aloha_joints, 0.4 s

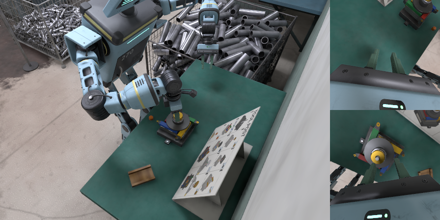R joints 109 41 -73 96 -94 97 8, 543 -209 152, 8 8 -99, 72 -69 0, 52. L joints 130 64 -110 125 -93 39 7, 484 178 136, 37 -55 -75, -82 -57 0, 34. Torso joints 425. Base. Camera 922 -791 1003, -39 51 -76, 80 59 -1
[2.261, 1.111, -1.928, 2.176, -1.619, 0.682, 0.114, 0.31, 1.903, 0.722, -1.281, 1.683, -1.640, 1.692, 0.132, 0.47, 0.425, 0.000, 0.000, 0.000]

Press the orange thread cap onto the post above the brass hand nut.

[2.175, 0.865, -1.894, 2.222, -1.904, 0.651, 0.463, 0.31, 1.789, 0.998, -1.162, 1.799, -1.639, 1.423, 0.010, 0.47, 0.426, 0.000, 0.000, 0.000]
